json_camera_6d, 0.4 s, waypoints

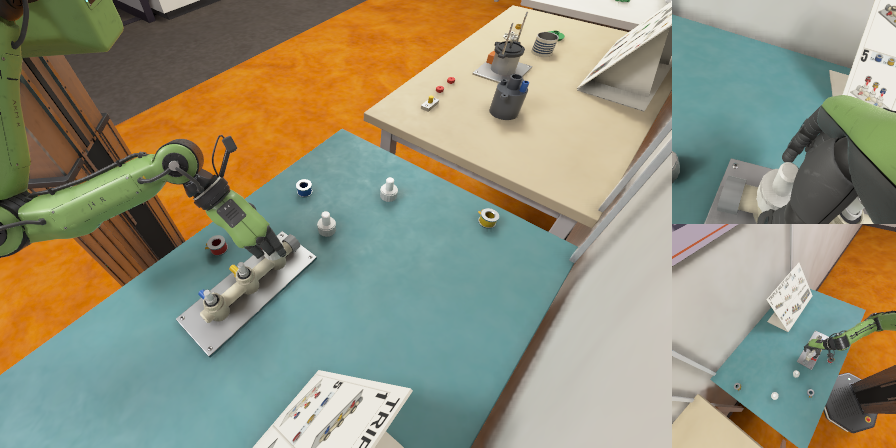R -127 34 702, 27 44 85, 63 59 -50, 34, tips 15 13 125, 15 80 125, 6 44 74, -10 40 66. Base. Camera 641, -4 -63 -77
{"arm": {"position": [-0.127, 0.034, 0.702], "rotation": [0.725, -0.677, 0.124, 0.634, 0.587, -0.504], "gripper": 0.034, "thumb": [0.015, 0.013, 0.125], "index": [0.015, 0.080, 0.125], "middle": [0.006, 0.044, 0.074], "ring": [-0.010, 0.040, 0.066]}, "base": [0.000, 0.000, 0.000]}

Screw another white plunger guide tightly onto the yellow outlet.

{"arm": {"position": [0.000, -0.056, 0.745], "rotation": [0.517, -0.820, 0.245, 0.830, 0.411, -0.376], "gripper": 0.034, "thumb": [0.015, 0.013, 0.125], "index": [0.015, 0.080, 0.125], "middle": [0.006, 0.044, 0.073], "ring": [-0.010, 0.040, 0.066]}, "base": [0.000, 0.000, 0.000]}
